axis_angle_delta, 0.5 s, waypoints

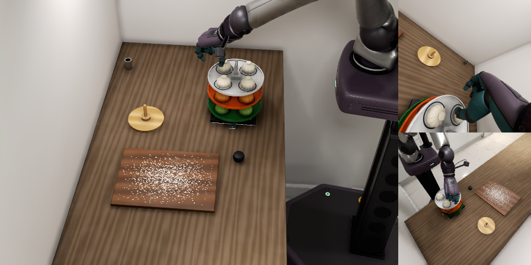R 545 69 207, -6 -24 -97, 97 -23 -1, 30, tips 15 16 124, 15 78 125, 6 43 74, -10 41 65, -22 39 60. Base. Camera 235 1464 1309, 17 -69 -71, -97 -24 0

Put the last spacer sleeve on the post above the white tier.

position: 16.5 -8.8 -6.9; rotation: 0.71 -0.33 -0.63 34.5; gripper: 2.9; thumb: 0.0 -0.1 0.0; index: 0.0 0.0 0.0; middle: 0.0 0.0 0.0; ring: 0.0 0.0 0.0; little: 0.0 0.0 0.0
base: 0.0 0.0 0.0
